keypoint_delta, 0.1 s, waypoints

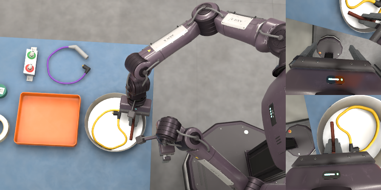R 31 1541 413, -6 91 -42, -99 0 14, 10. L 135 1456 312, 0 100 0, -12 0 99, 110. Camera 1563, 4 95 32, 100 -4 0

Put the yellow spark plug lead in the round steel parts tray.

R501499499520501498477500504 L500500499500500500500500500
